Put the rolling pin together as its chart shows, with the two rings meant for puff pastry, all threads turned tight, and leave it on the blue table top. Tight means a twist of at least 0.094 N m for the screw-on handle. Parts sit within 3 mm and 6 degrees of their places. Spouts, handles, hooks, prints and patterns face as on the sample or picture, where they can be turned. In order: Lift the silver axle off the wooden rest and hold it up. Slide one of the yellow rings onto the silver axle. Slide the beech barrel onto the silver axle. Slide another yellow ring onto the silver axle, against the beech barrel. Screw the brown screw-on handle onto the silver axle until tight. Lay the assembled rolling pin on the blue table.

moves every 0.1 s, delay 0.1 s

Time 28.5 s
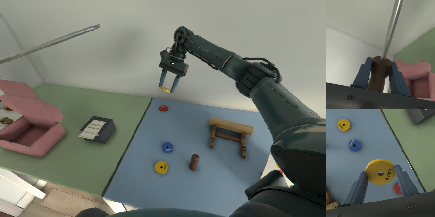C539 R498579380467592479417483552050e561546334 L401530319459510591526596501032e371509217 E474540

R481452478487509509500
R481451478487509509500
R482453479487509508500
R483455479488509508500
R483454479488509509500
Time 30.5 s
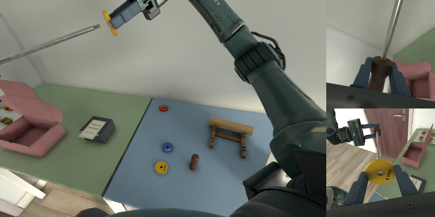C539 R463513346421546461456500590050e556535335 L401530319459510591526596501032e371509217 E474540

E509498
E531492
E559485
E577480
E573481
E549487
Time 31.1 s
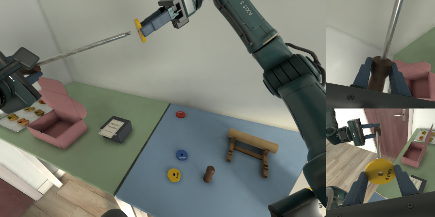C537 R486514349415547476474500596050e575536321 L420531335477510597526596496032e371510240 E485537

hold
hold
hold
hold
hold
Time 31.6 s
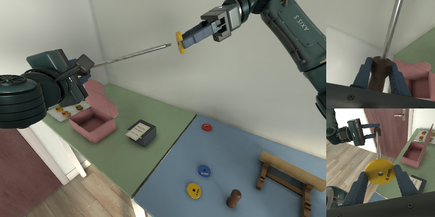C534 R507515349412547491490500600050e590537306 L439532346494510599525596491032e375511261 E494534

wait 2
R498500499500501501500
R497499499500501502500
R497499499500501503500
R496499499
R495500499500500502500
R494500499500500501500
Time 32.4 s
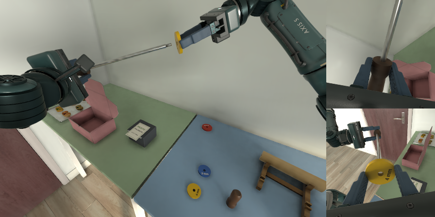C534 R506515348410544493492500600050e590538305 L439532346494510599525596491032e375511261 E494534

R494501499
R495501499
R495502499
R494502499
R494502500
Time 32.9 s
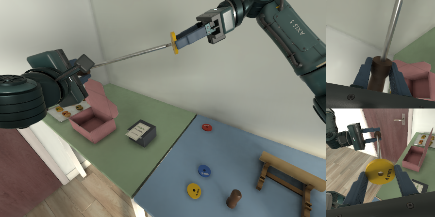C534 R503515348410543493492500600050e589538306 L439532346494510599525596491032e375511261 E494534

R495501500
R495501500
R495501499
R495502499
R494502499
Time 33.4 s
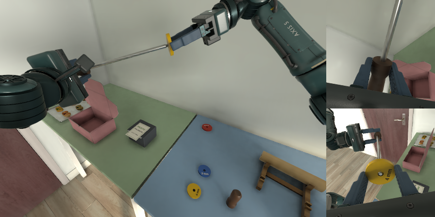C534 R500516348410543492492500600050e588539307 L439532346494510599525596491032e375511261 E494534

R494501499
R494501499
R495501499
R495501500
R495501500
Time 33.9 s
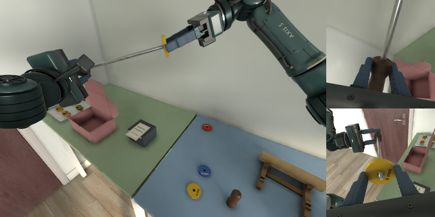C534 R497517347410543493492500600050e587539307 L439532346494510599525597491032e375511261 E494534

R495501499
R495501499
R494501499
R494501499
R495501499
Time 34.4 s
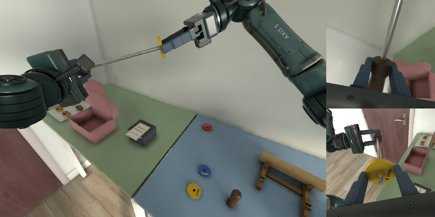C534 R494517347410543492492500600050e585539308 L439532346494510599525596491032e375511261 E494534

R497501500
hold
hold
R500500500500500500534
hold
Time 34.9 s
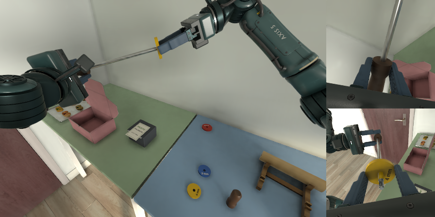C534 R492518347410543492492500600050e585539308 L439532346494510599525596491032e375511261 E494534

hold
hold
hold
hold
hold
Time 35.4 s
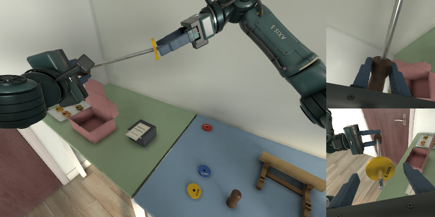C534 R492518347410543492492500600084e585539308 L439532346494510599525597491032e375511261 E494534

R504499500
R510497500
R519496501
R527496502500501500495
R535502502499502498500
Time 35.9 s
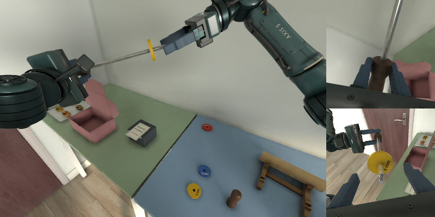C534 R496517347410543493492500600084e587539307 L439532346494510599525597491032e375511261 E494534

R541510501499503497500
R544519499499505496500
R544528498498507495500
R543534497498508494500
R543537497498508494500e534510468
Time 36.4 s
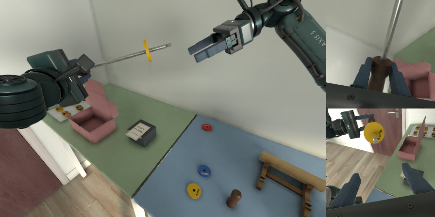C534 R518524348412548499500502600079e600543299 L439532346494510599525597491032e375511261 E494534

R541536497498508494500
R540534497498508494500
R540534497498508494500
R541535497498508494500
R542536497498508494500
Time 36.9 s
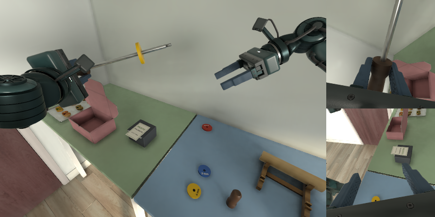C534 R540543346418557510516505599079e616548282 L439532346494510599525596491032e375511261 E494534

R543537496498508494500
R543537496497509494500
R543536497497509494500
R542535497498508494500
R540533497498507494500
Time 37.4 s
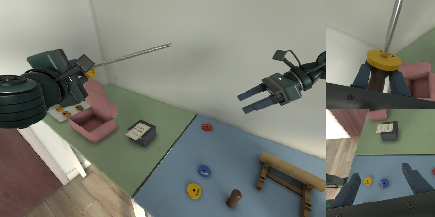C534 R563563344427566520532507595079e624548265 L439532346494510599525596491032e375511261 E494534

R540534496498508494500
R542535497498508494500
R543536496498508494500
R543536496498509494500
R542535497498509494500
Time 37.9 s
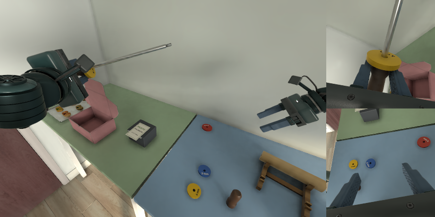C534 R585581342438574527546506589079e628545253 L439532346494510599525596491032e375511261 E494534

R541533497498508494500
R541534496498508494500
R542535496498508494500
R542536496498508494500
R541536496498508494500
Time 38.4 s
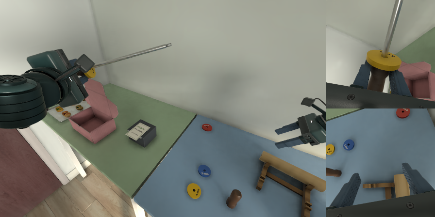C534 R607600340451581533560504580079e628543249 L439532346494510599525596491032e375511261 E494534

R535536497499507495500
R527535497499506496500
R517532498499504497500
R508527499
R502520500
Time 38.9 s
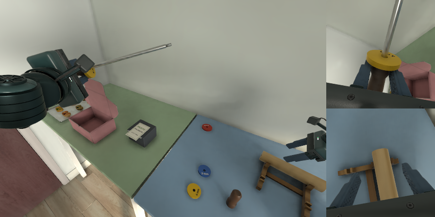C534 R624619339461585536569501573079e628546251 L439532346494510599525596491032e375511261 E494534

R501514500
R500508499
R500503500
R500500500
hold
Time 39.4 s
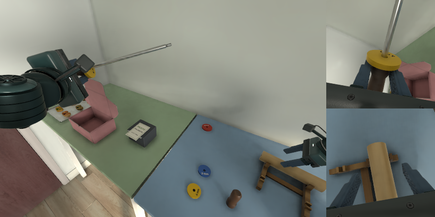C534 R625626339462585536569500573079e628548253 L439532346494510599525596491032e375511261 E494534

hold
R499501501
R497503502
R496511502
R495521502500500499500
R496526501
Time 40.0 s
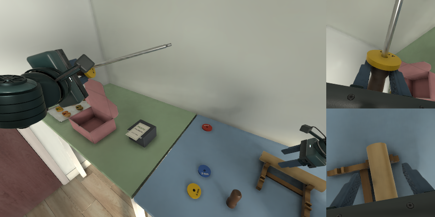C534 R623629340462585536569500572079e627549254 L439532346494510599525596491032e375511261 E494534

R498526501
R500521500
R500513499
R500506499
R500502500
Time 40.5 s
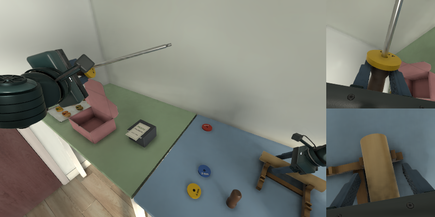C534 R622639340463585536569500573079e626555257 L439532346494510599525596491032e375511261 E494534

hold
R500500500500500500460
R500500500500500500460
R500500500500500500460
R500500500500500500460
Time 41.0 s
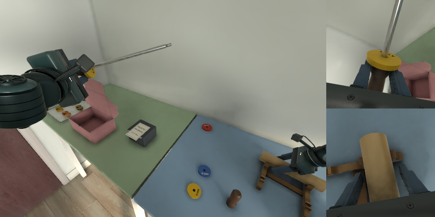C534 R623640340463586536569500573063e626555257 L439532346494510599525596491032e375511261 E494534

R500499500500500500460
R500499500500500500460
R500499500500500500490
R500499500500500500490
R500499500500500500490
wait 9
R500495499
R500490499
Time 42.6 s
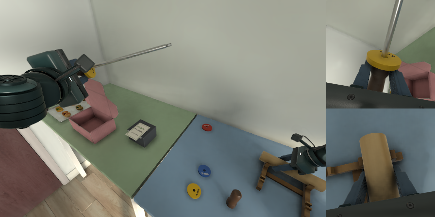C534 R622640340463586536569500573047e626555257 L439532346494510599525596491032e375511261 E494534

R500479500
R498469501500499500500
R493460502501498499500
R486456503501496498500
R478455505501494498500
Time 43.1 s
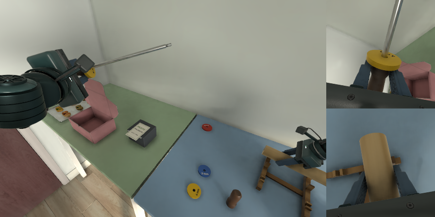C534 R621628340462585536568499573047e627550253 L439532346494510599525596491032e375511261 E494534

R472457506502493498500
R469461507502492497500
R469463507502492497500
R468462508502492497500
R467460508502492497500
